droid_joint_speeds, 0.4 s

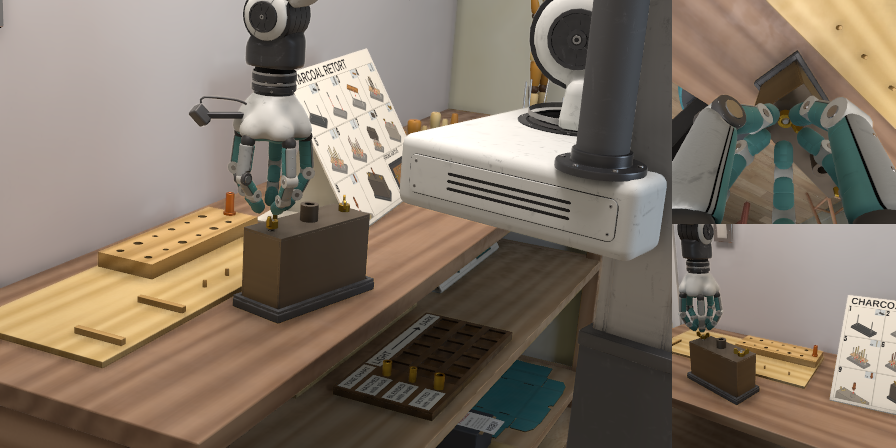R joints -13 23 127 0 30 104, 462 96 163, 0 0 -100, -1 -100 0, 25, tips 0 -20 147, 20 -6 147, 12 16 146, -12 16 147, -20 -6 147. Torso joints 745. Base. Camera -531 1188 580, 60 -75 -29, -77 -64 6

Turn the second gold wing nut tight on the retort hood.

[0.00, -0.01, 0.03, 0.01, -0.02, -1.98, 0.84, 0.000, 0.000, 0.000, 0.000, 0.000, 0.000, 0.000, 0.000, 0.000, 0.000, 0.000, 0.000, 0.000, 0.000, 0.000, 0.000, 0.000, 0.000, 0.000]
